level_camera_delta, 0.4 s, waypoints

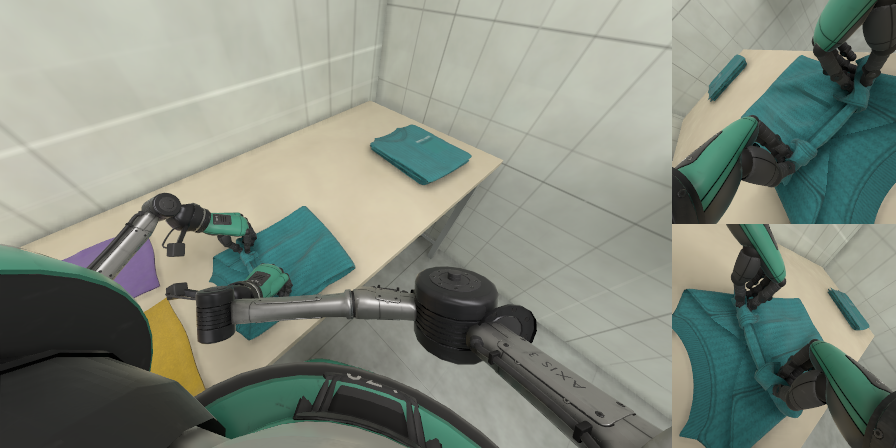R -166 527 208, 0 100 0, 25 -1 97, 2, tips 16 37 125, 21 54 126, 3 52 126, -13 49 122, -28 50 109. L -262 531 339, 0 100 0, -93 0 -36, 1, tips 15 -35 125, 22 -51 126, 5 -52 126, -13 -48 122, -28 -50 109. Base. Head 14 49. Camera 1378, -1 78 62, 100 1 0

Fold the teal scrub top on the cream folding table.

R500499500499501500542t498480500i501521499m501524499r501525500l500525500 L500500500500502500541t500518499i499475500m499478499r500472501l499474500 B501500500
